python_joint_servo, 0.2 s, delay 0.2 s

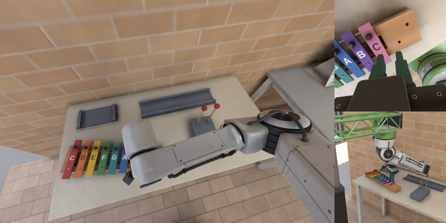R joints 20 60 -110 128 55 -94 124, 604 269 903, 0 0 -100, -21 -98 0, 22. Torso joints 517. Base. Camera 509 199 1422, 51 3 -86, 5 -100 0
arm.servo_j([0.342, 1.054, -1.912, 2.233, 0.965, -1.645, 2.172])
arm.gripper.move(0.022)
torso.move(0.517)
base.move(0.000, 0.000, 0.000)

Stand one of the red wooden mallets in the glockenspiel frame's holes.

arm.servo_j([0.506, 1.134, -1.833, 2.291, 1.074, -1.672, 2.116])
arm.gripper.move(0.038)
